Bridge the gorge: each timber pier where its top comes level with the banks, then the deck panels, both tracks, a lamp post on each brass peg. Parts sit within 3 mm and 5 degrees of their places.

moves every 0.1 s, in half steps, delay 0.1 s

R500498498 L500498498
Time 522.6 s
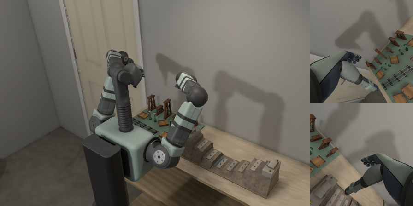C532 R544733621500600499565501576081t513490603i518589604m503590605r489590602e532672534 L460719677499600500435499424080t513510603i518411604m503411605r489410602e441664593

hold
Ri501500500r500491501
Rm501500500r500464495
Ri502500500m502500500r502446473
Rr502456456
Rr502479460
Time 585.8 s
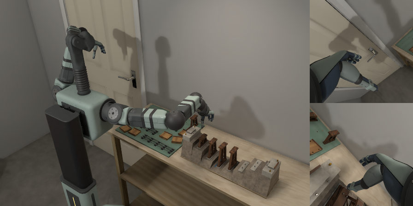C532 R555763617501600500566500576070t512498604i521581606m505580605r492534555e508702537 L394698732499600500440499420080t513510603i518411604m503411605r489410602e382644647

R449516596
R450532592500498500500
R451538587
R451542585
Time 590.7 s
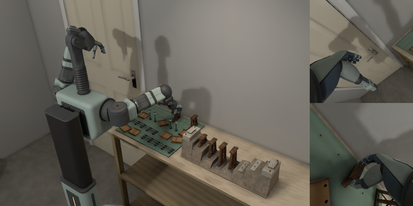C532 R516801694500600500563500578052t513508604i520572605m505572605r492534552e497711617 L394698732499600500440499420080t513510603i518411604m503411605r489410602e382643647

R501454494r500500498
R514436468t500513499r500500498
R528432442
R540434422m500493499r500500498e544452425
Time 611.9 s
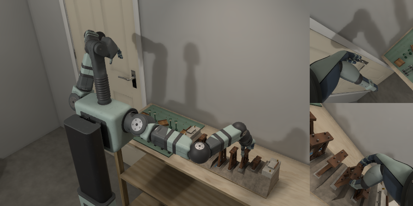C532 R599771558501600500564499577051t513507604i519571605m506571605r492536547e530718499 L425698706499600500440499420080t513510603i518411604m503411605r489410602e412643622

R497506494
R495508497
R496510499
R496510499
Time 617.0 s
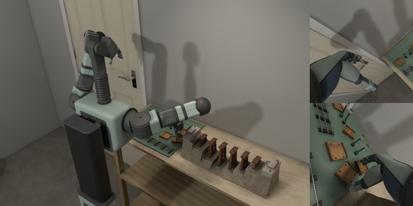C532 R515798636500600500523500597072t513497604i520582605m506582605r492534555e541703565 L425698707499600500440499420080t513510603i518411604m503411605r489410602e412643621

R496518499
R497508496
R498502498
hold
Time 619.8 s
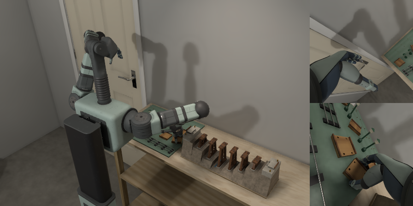C532 R514808636500600500523500597053t513507604i520573605m505573605r492534552e540711569 L425698707499600500440499420080t513510603i518411604m503411605r489410602e412643621

Rr500500498
R498496500r500500498
R498476498r500500498
R498450498
R498420498r500501498
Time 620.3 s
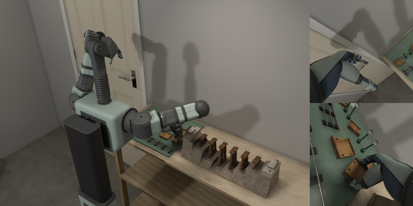C532 R514805636500600500523500597053t513506605i520572605m505572605r492534550e540710568 L425698707499600500440499420080t513510603i518411604m503411605r489410602e412643621

R498398500e501436478
R498388500
R500386498500500502500r500501499
R510388486
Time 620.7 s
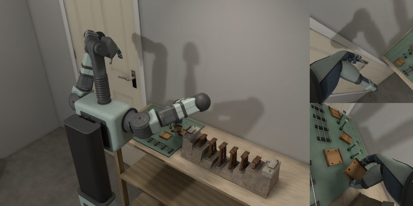C532 R514784636500600500523500597053t513506605i520572605m505572605r492535548e540697564 L425698707499600500440499420080t513510603i518411604m503411605r489410602e412643621

R523398475500502500500
R545416458500506500500
R563438441498508500500e507492406
R573452429498510500500e508510394
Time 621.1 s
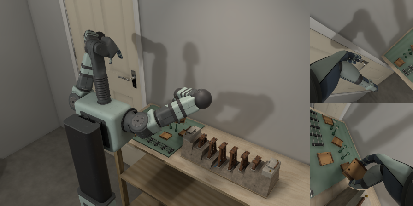C532 R521764630500600500526500597053t513506605i520572605m505572605r492536547e540685551 L425698707499600500440499420080t513510603i518411604m503411605r489410602e412643621

R577460427500510500500e502520395
R579472427500510498500e498532399
R581486426500512498500
R581500426498512500500
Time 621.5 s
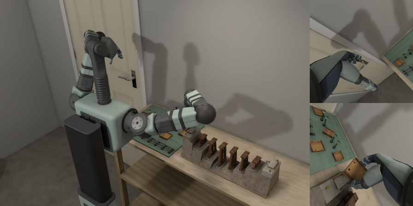C532 R538757614500600500532500595053t513506605i520572605m505572605r492536547e540689527 L425698706499600500440499420080t513510603i518411604m503411605r489410602e412643622

R580510424498510500500
R580512424500510498500t502518498r500500499
R580512424500512498500
R580510424498512498500
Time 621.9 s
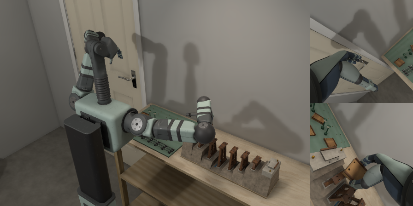C532 R556759599500600501540499592053t513506605i520572605m505572605r492536547e537702510 L425698707499600500440499420080t513510603i518411604m503411605r489410602e412643622

R580508424498510500500
R581506426500510500500
R580506424500512498500
R580506424500512498500
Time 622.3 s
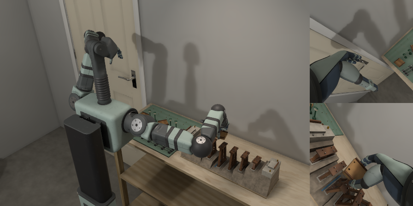C532 R573761583500600500547500588053t513507605i520572605m505572605r492536547e533713502 L425698706499600500440499420080t513510603i518411604m503411605r489410602e412644622

R578504425498512498500
R579502427498510498500
R579502427500510500500
R581500426500512500500
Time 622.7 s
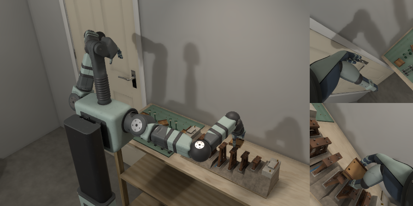C532 R591762566501600500554500584053t513507605i520572605m505572605r492536547e531716500 L425698706499600500440499420080t513510603i518411604m503411605r489410602e412644622

R580498424500512498500
R580494424500512498500
R577494427500512498500
R564502439498510498500
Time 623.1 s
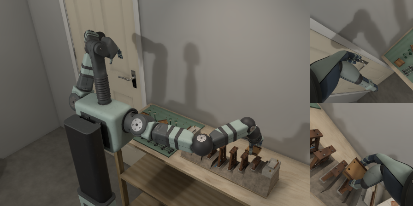C532 R609761550501600501561499579053t513507605i520572605m505572605r492536547e534711503 L425698706499600500440499420080t513510603i518411604m503411605r489410602e412644622

R546514455498506498500
R525518474
R507516489500502498500
R497510496t500517498
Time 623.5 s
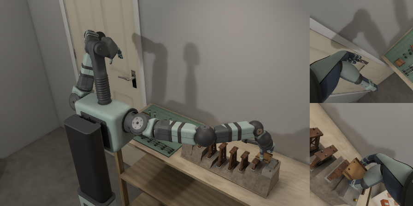C532 R618765542501600499563500577053t514507605i520572605m505572605r492536547e537705510 L425698707499600500440499420080t513510603i518411604m503411605r489410602e412644622

R496504499
hold
hold
hold
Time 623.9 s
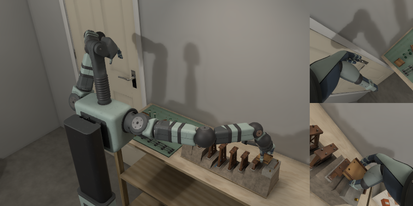C532 R618766542502600500564499577053t513506604i520572605m505572605r492536547e537706510 L425698706499600500440499420080t513510603i518411604m503411605r489410602e412643622

hold
hold
R492496501
hold
hold
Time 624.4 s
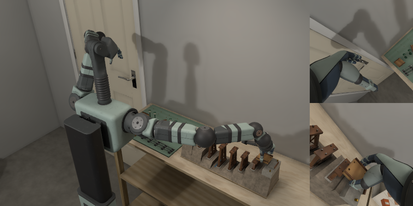C532 R617766542502600499564499577053t513506604i520572605m505572605r492536547e537706509 L425698706499600500440499420080t513510603i518411604m503411605r489410602e412643622

hold
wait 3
R496500499502500502500
R496504499506500503500
R496508499506500501500
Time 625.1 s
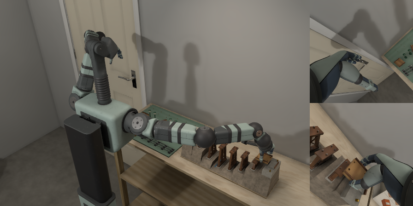C532 R617766543501600501564499577053t513506604i520572605m505572605r492536547e537706509 L425698706499600500440499420080t513510603i518411604m503411605r489410602e412643622

R496510499504500499500
R496510499
R496508499
R496508499
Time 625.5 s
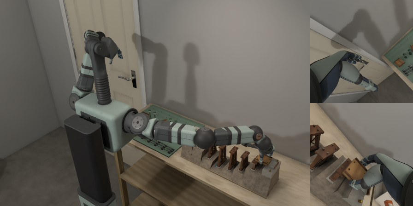C532 R617769543500600503564497577053t513506604i520572605m505572605r492536547e537707509 L425698706499600500440499420080t513510603i518411604m503411605r489410602e412643622

R496508499
R496508501
R496508501
R496506499
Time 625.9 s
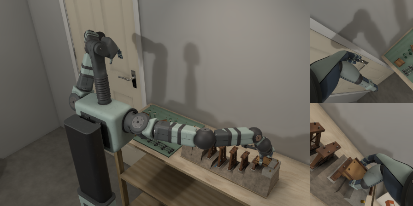C532 R617771543500600503564497577053t513506604i520572605m505572605r492536547e537708509 L425698706499600500440499420080t513510603i518411604m503411605r489410602e412643622

hold
R496498499
hold
hold
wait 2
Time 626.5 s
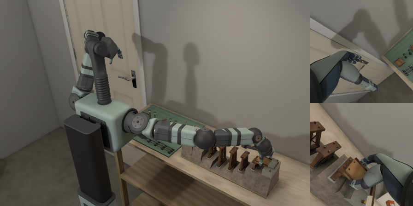C532 R617772543500600503564497577053t513507604i520572605m505572605r492536547e537708509 L425698706499600500440499420080t513510603i518411604m503411605r489410602e412644622

hold
Rt501515499i500493500m499493500
Rt500506500i500497500m500497500
Rt500499500i500501500m501500500
Rm500500499
Rt500499500m500501500
Ri500501500
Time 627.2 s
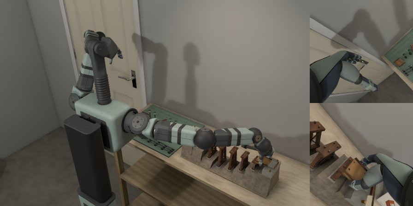C532 R617772543500600503564497577056t513504604i520573605m506573605r492536547e537708509 L425698706499600500440499420080t513510603i518411604m503411605r489410602e412644622

Rt500498500i500502500m500503500
Rt500494500i500507500m500505500r500499502
Rt500492500i500508500m500507500r500499504
Rt500494500i500505500r500498505
Ri500502500r500498505
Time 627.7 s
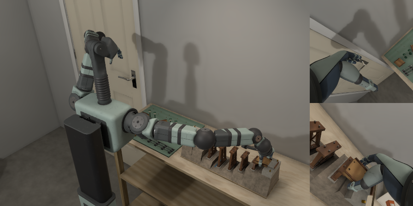C532 R617772543500600503564497577070t513498604i520581606m506580605r492535549e537708509 L425698706499600500440499420080t513510603i518411604m503411605r489410602e412644622

Rr500499505
R496494501
R494478503
R489456508t500501500
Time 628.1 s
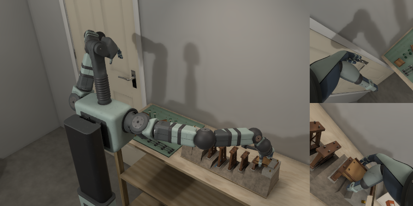C532 R617771543500600503564497577072t513496604i520582606m506581605r492533555e537708509 L425698706499600500440499420080t513510603i518411604m503411605r489410602e412644622

R470452530
R445462558500500502500
R430478578
R425494585498498500500
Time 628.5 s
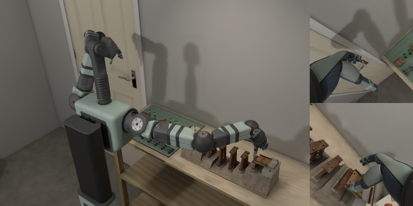C532 R610763551500600503564498577071t513497604i520582606m506581605r492534555e535709505 L425698706499600500440499420080t513510603i518411604m503411605r489410602e412644622

R423500585
R423500585
R425496587500500500500
R423492587
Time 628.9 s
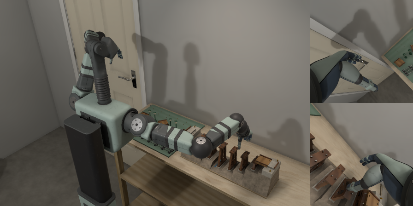C532 R595764569500600502564499577071t513497604i520582606m506581605r492534555e533714501 L425698707499600500440499420080t513510603i518411604m503411605r489410602e412644622

R423490587
R423490585500500500500
R425490585
R427490585
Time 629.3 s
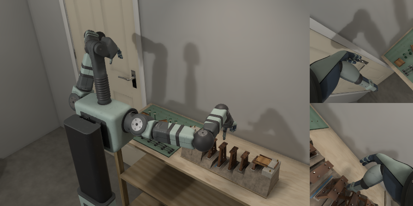C532 R579762588500600501564499577071t513497604i520582606m506581605r492534555e535708506 L425698707499600500440499420080t513510603i518411604m503411605r489410602e412644622

R425490587
R425488587
R423486585500500500500
R425482585e509448594
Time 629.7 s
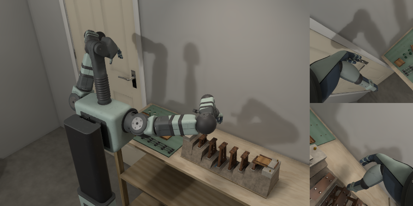C532 R564761607500600501564499577071t513497604i520582606m506581605r492534555e539696519 L425698707499600500440499420080t513510603i518411604m503411605r489410602e412644622

R425482585
R425488585
R427508583
R432534576500500500500
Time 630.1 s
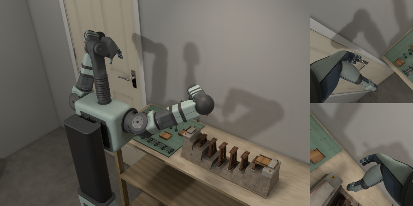C532 R549758625500600501564499577071t513497604i520582606m506581605r492534555e540685539 L425698707499600500440499420080t513510603i518411604m503411605r489410602e412643621

R444562564
R453580553e492536592
R458590548e492550586
R460594546e487556585
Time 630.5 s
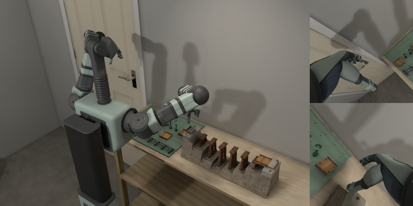C532 R537773639499600500564500577071t513497604i520582606m506581605r492534555e538686560 L425698707499600500440499420080t513510603i518411604m503411605r489410602e412643621

R462592544e481558583
R460592544500500500500e476560576
R465582537e476562564
R474566528
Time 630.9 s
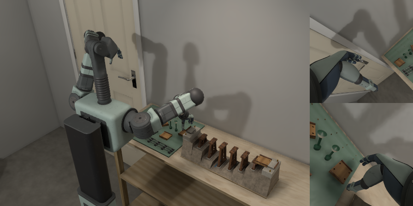C532 R529793648499600500564501577071t513497604i520582606m506581605r492534555e535698578 L425698707499600500440499420080t513510603i518411604m503411605r489410602e412643621

R484546516
R493526505
R498512498
R500506498
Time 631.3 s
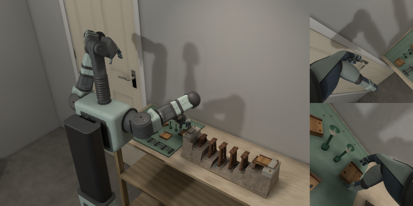C532 R526802652499600500564500577071t513497604i520582606m506581605r492534555e531705585 L425698707499600500440499420080t513510603i518411604m503411605r489410602e412644621

R500502498
hold
hold
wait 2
R500498498
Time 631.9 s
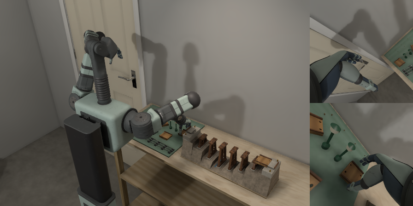C532 R526802652499600500564500577071t513497604i520582606m506581605r492534555e531706585 L425698707499600500440499420080t513510603i518411604m503411605r489410602e412644621

R502498498
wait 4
R499500496
hold
hold
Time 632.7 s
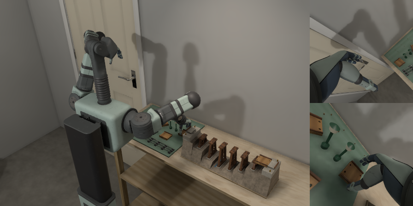C532 R527802652499600500564500577071t513497604i520582606m506581605r492534555e532706584 L425698707499600500440499420080t513510603i518411604m503411605r489410602e412644621

R500498498
hold
Rt500503500i500499500m500498500
R500508498500500498500t500506500i500496500m500495500
R500518498t500506500
R498522498t500506500i500496500m500495500
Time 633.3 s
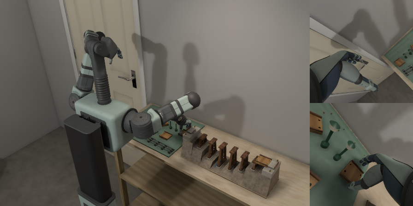C532 R527804651500600500564500577065t513501604i520579606m505578605r492534555e532707585 L425698707499600500440499420080t513510603i518411604m503411605r489410602e412644621

R498520498498500500500t500506500i500496500m500495500
R498514500t500506500i500496500m500495500
R500508500t500505500i500496500m500495500
Rt499500500i500496500m500501500
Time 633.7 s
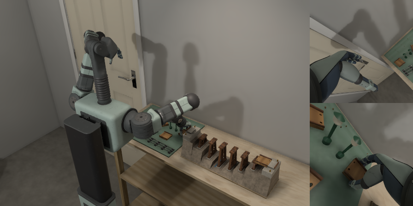C532 R527808652500600499564501577056t513506604i520575606m505574605r492534555e531709586 L425698707499600500440499420080t513510603i518411604m503411605r489410602e412644621

Rt500501500i500501500m500499500
Rt500508500i500498500m500497500
Rt501515499i500496500m500493499r500500498
Rt501518499i499493500m500491499
Ri499493500r500500497
Ri499492500m500490499
Rr500500498
